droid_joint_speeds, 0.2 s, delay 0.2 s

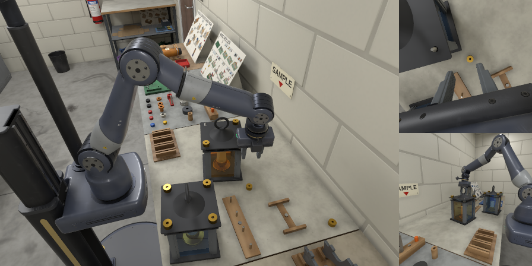R joints 17 38 72 12 71 -98, 554 -100 1029, 4 20 -98, 98 -21 -1, 41. Torso joints 535. Base. Camera 257 -685 1652, 16 76 -63, 97 -24 -5

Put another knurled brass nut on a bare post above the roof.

[-0.01, 0.41, 0.12, 0.04, -0.50, -0.16, 0.63, 0.000, 0.000, 0.000, 0.00]
